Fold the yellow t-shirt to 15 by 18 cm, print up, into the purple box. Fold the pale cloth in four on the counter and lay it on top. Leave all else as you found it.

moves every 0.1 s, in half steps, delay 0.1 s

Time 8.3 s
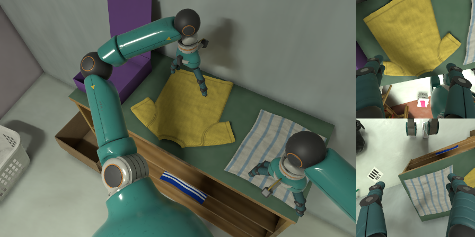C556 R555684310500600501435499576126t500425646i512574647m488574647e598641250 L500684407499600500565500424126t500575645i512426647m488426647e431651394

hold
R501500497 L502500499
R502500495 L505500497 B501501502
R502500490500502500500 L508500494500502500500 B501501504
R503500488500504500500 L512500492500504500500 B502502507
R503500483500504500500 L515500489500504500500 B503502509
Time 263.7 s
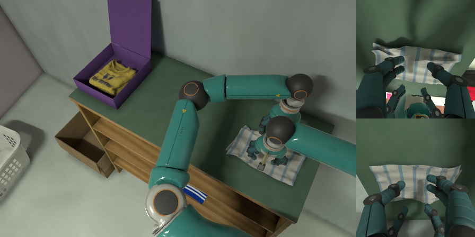C556 R560715347505599513412498548046t500468645i512531647m488531646e617658295 L571715368491599490587503451047t500533645i512468647m488468647e504669378

R500506503501508502500 L500506497501508502500
R498504501
R500502500501502502500 L500502500500502500500
hold
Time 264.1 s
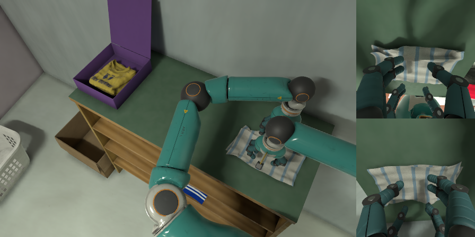C556 R559716348504599514415496553049t500467645i512532647m488532646e617658295 L571716367489599491584504446048t500534646i512468647m488468647e505670378

hold
hold
R500504500e499494498 L500504500
R502510499 L502510499
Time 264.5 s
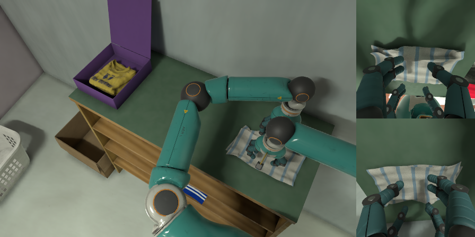C556 R559716348504599514415496553049t500467645i512532647m488532646e617658295 L571717367489599491584504446048t500534646i512468647m488468647e505670378

R502514499 L502514499
R502516499 L500518500
R502518499 L500520500
R503520497 L500520500
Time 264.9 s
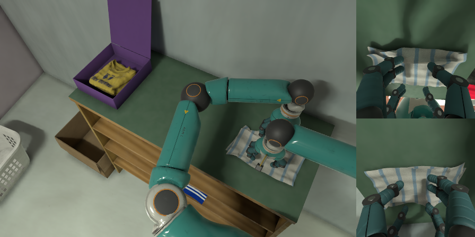C556 R560719348504599514415496553049t500467645i512532647m488532646e618659295 L572720367489599491584504446048t500534646i512468647m488468647e505671379

R503518497 L502518499
R503516497 L502518499501500502500
R502514499 L499514498
R502512499 L500512500
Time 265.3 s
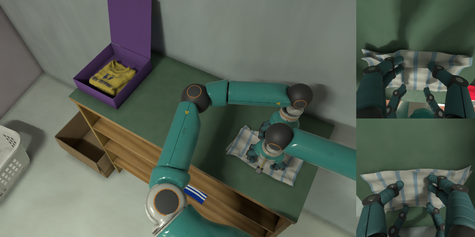C556 R560723347504599514415496553049t500467645i512532647m488532646e619661295 L572724367488599491584505446048t500534646i512468647m488468647e505673379

hold
L500502500
R500500500
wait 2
R500502500 L500502500
R500504500 L500504500
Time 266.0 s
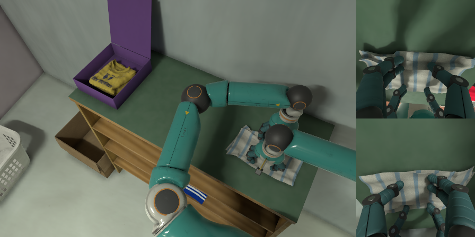C556 R560724347504599514415496553049t500467645i512532647m488532646e619662295 L572725367488599491584505446048t500534646i512468647m488468647e505674379

R500506500 L500506500
R501506502 L499506498
R501506502 L499506498
R500506500 L500506500
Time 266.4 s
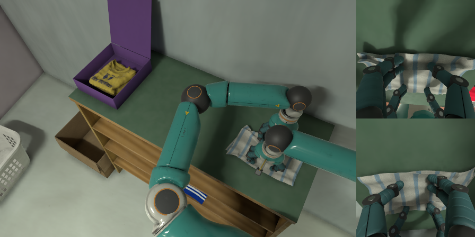C556 R560725347504599514415496553049t500467645i512532647m488532646e619662296 L572726367488599491584505446048t500533646i512468647m488468647e505674379

Lt500499500
L498506501
Rt500500501
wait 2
Rt500504500i500497500m500497500 Lt500496500i500503500m500503500
Rt500513497i500490498m500490498 Lt500489498i500509498m500509498
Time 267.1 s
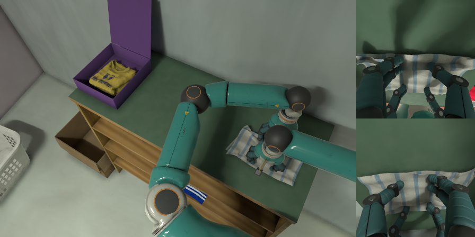C556 R560725347504599514415496553048t500467646i512532646m488532646e619662296 L572726366489599491584504446048t500533645i512468647m488468647e504674379

Rt500522493i500483496m500483496 Lt500482495i500514497m500514497
Rt500519495 Lt500483495i500513497m500513497
Rt500509498i500491499m500491499 Lt500491498i500509499
R500502500t500500502i500497501m500497501 L502502499t500498501i500504500m500504500
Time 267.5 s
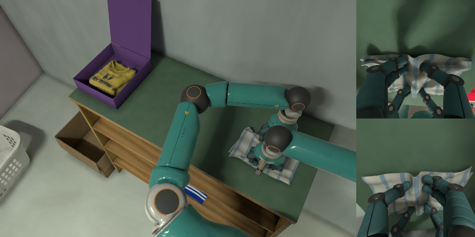C556 R560726347504599514415496553016t500485641i512519643m488518643e619663296 L571727367489599491584505446021t500518641i512479644m488480644e504675379

Rt500497503m500500502 L502504499t500502502i500501501m500500501
R501504502t500496503i500501502 L500504500t500503503i500499502m500499502
R501506502m500501501 Lt500503502
Rt500497502m500501501 L500506500t500503502i500498502m500499501
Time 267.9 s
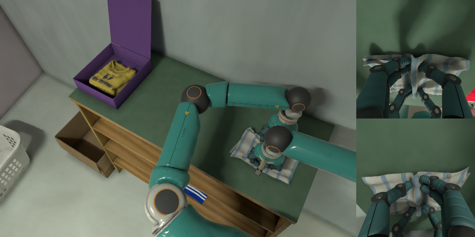C556 R560726347504599514415495553014t500485643i512515644m488516645e619663296 L571726367489599491584505446017t500516643i512483644m488482645e505675379

Rt500496502i500503502m500502501 Lt500504502m500499501
Rt500493502i500506502m500504501 L500506500t500506502i500495502m500496501
R503506500t500489502i500509502m500507501 Lt500509502i500492502m500494501
Rt500488502i500510502m500508501 L500506500t500510502i500491502m500493501
R500506500t500489502i500510502 Lt500511502i500491502m500495500
R500506500t500490502i500509502m500503500 L500506500t500510502i500492502
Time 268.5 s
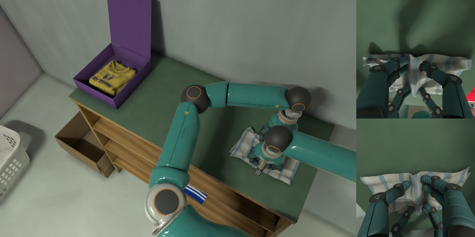C556 R560725347504599514415495553027t500478644i512521645m488524647e619663296 L571726366489599491584505446027t500521644i512479646m488476647e505675379

Rt500491502i500508502 Lt500510502i500492502
R503506500t500492502i500507501 L501506502i500493501
Rt500501500i500499500m500497499 Lt500499500i500501500m500502499
R503506500t500511498i500491498m500491498 L501506502t500491498i500508498m500507498
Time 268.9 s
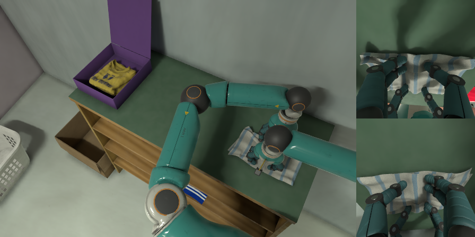C556 R560725347504599514415496553037t500472645i512528647m488526647e619662296 L571726366489599491584505446036t500527645i512473647m488474647e505674379

Rt500520494i500483496m500485496 Lt500484495i500514497m500512497
Rt500523491i500480494m500483494 L498504501t500479492i500517495m500515495
Ri500485496m500486496 Lt500481492i500516495m500515495
R500502500t500505499i500493499m500494499 L500502500t500492498i500509498m500508498
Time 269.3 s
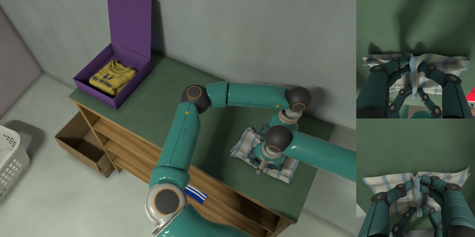C556 R560726347504599514415496553006t500490640i512513643m488512643e619663296 L571727367488599491584505446010t500512641i512485644m488485643e505675379

R500502500t500498504i500500502m500499502 L500504500t500502504i500501502m500501502
R500504500t500496504i500502502m500501502 L500506500t500508506i500496503m500496504
R500506500t500496503i500503502m500502502 Lt500508505m500496503
Rt500497502 Lt500505503i500497503
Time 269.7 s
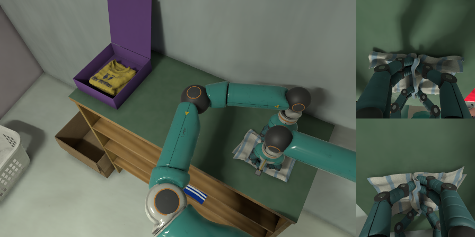C556 R560726347504599514415495553002t500491642i512509643m488510644e619663296 L571727367489599491584505446004t500510643i512490643m488488645e505675379

Rt500497502i500504503 Lm500499501
Rt500496502m500502501
Ri500505503
Rt500493502i500508503m500504501 Lt500506501i500494502m500498500
R500506500t500491502i500510503m500507501 L500506500t500509502i500491502m500495500
Rt500490502i500511503m500507501 Lt500509502i500490502m500494500
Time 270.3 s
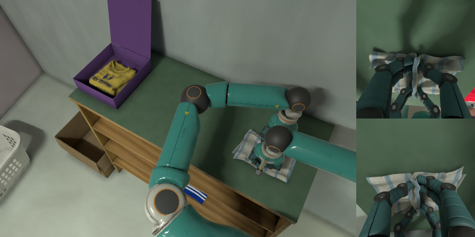C556 R560725347504599514415495553007t500488643i512510644m488514646e619663296 L571726367489599491584505446008t500513644i512490644m488485646e505675379

Rt500491502i500511503 Lt500509502i500490502
Rt500492502i500511503 L500506500t500508502i500491502
R500506500t500492502i500510503 Lt500508502i500492502
Rt500493502i500510503 Lt500508502i500493502
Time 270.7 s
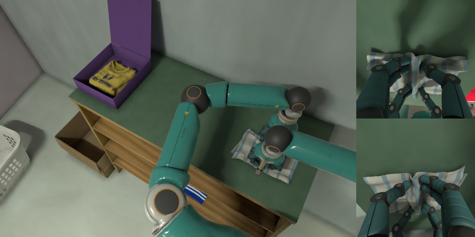C556 R560725347504599514415495553020t500481644i512517645m488520647e619663296 L571726366489599491584505446021t500518644i512481646m488480646e505675379

Rt500494502 L498506501i500494502
Lt500507502i500495502
R503508500t500497501i500504502m500499500 Lt500499500i500500501m500502499
Rt500503499i500498500m500496499 Lt500492498i500505499m500506499
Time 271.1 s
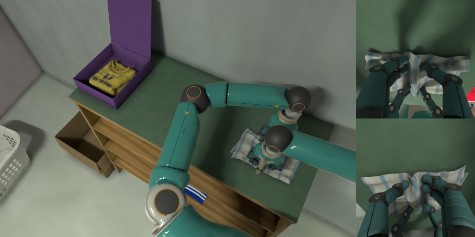C556 R560725347504599514415495553026t500478645i512521646m488520647e619663296 L571726366489599491584505446026t500522645i512479646m488480646e504675379

Rt500508498i500494499m500493498 Lt500487495i500510497m500509497
Rt500509497i500493498m500493498 Lt500487496i500510497m500509498
Rt500506498 Lt500494498i500506499m500505499
Rt500502500i500497500m500499500 Lt500500502i500501501m500501501
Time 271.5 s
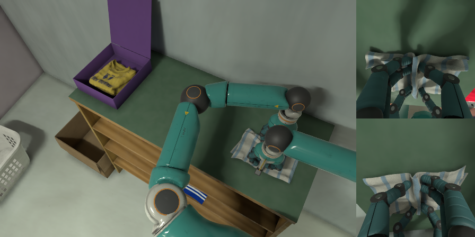C556 R560725347503599514415495553015t500484644i512517645m488514645e619663296 L571727367488599491584505446007t500511641i512486644m488487644e505675379

Rt500498501i500500501 Lt500503503i500499502m500499502
Rt500497502i500501502m500502501 Lt500504502i500498502m500498501
Rm500501501 Lm500499501
Rm500501501 Lt500502501
hold
Rt500504499i500497500m500496499 Lt500498500i500500501m500502499
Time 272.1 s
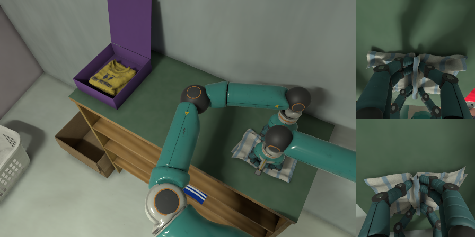C556 R560725347503599515415495553013t500484644i512515645m488514646e619663296 L571726367489599491584505446008t500513644i512488645m488487646e505675379

R502504499t500513495i500490497m500489496 Lt500493498i500504499m500506498
Rt500522489i500483493m500482492 L500504500t500490496i500507498m500508497
Rt500518491i500485494 Lt500493497i500505499m500506498
Rt500518490i500485494m500484493 Lt500489495i500509497m500509496
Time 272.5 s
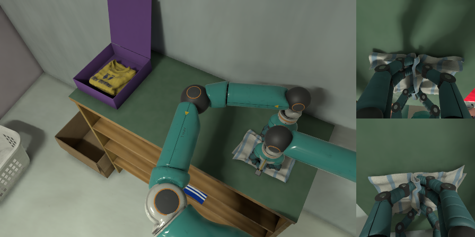C556 R560726347504599514415495553000t500493641i512508643m488507643e619663296 L571727367488599491584505446000t500508642i512490644m488491645e505675379

R500502500t500518490i500485494 Lt500484491i500513495m500514494
Li500513495
R500504500t500517491 Lt500485492
Rt500516492i500487495m500486494 Lt500486493i500512496m500512495
Rt500515492i500488495m500487494 L501504502i500511496m500511495
Rt500519489i500485493m500484492 Lt500480489i500516493m500516492
Rt500520488i500484492m500483491 Lt500478487i500518492m500518491
Ri500483492m500482491 L501504502
hold
Rt500520488 L501502502
hold
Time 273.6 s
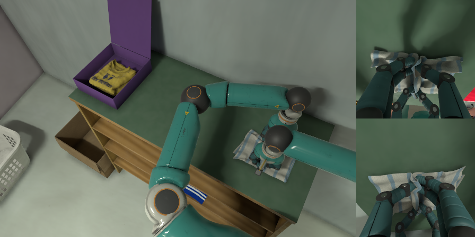C556 R560726348504599514415495553000t500494642i512507644m488506644e619663296 L571726366488599491584505446000t500506642i512491644m488492645e505675379

L501504502
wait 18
R500500500 L501498502
R500494500 L501494502499500498500
R498488501 L500488500i500518491m500518491
R498482501 L498482501497500500500t500478487
R500480500500500497500 L500478500497500500500i500518491m500518491
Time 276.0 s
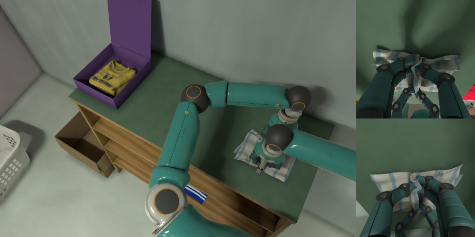C556 R560723348504599514415496553000t500494642i512507644m488505644e619662296 L571724366489599490584504446000t500506642i512492645m488493644e504674379

R500478500 L500478500
R500476500 L500478500499500498500
R500474500 L500476500
R500474500 L500474500
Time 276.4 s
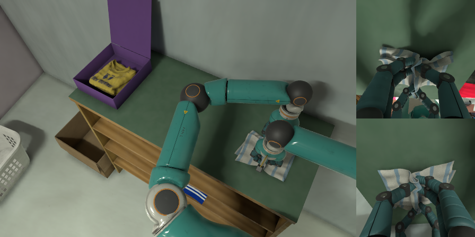C556 R560718348505599514415497553000t500494642i512507644m488505644e618659295 L571719366490599489584503446000t500506642i512492645m488493644e504672379

R500472500499500498500 L500472500
R503472500 L500470500
R500470500 L502470499499500498500e500474494
R502470499 L502470499e496464493
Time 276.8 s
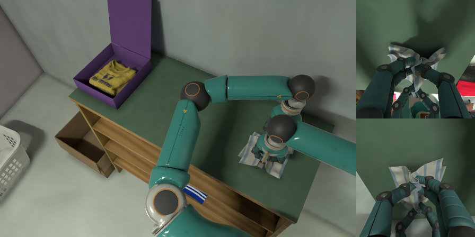C556 R561712348505599513415497553000t500494642i512507644m488505644e617656295 L571713366490599489584502446000t500506642i512492645m488493644e504668378

R502470499 L502470499e499472493
R502470499499500498500 L502470499e500482494
R503472500 L502472499e503486495
R502470499 L503470500499500498500e505480493
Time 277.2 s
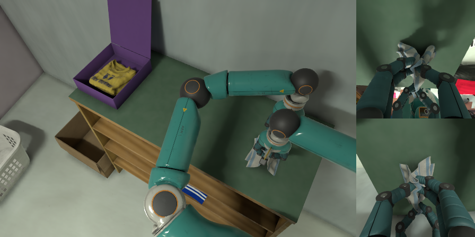C556 R561706347506599513415498553000t500494642i512507644m488505644e617654294 L572707366490599489584502446000t500506642i512492645m488493644e504664377

R503474497499500498500 L503474497e499480493
R505472496 L505472496e501478492
R505476496 L506474498499498498500e504480492
R507478496 L506478498e506482492
